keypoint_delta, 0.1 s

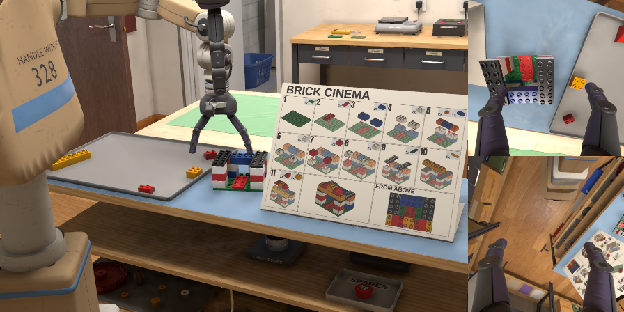R -33 184 825, 0 100 0, -6 0 100, 126, tips 0 -74 146, 0 74 147. L -58 500 1370, 0 100 1, -98 0 19, 126, tips 0 74 146, 0 -74 147. Base. Camera 594, -2 36 93, 100 5 0

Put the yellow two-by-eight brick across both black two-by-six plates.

R500500500500500500500500500 L490492504520499496480499503t500485500i500512500 B500500500
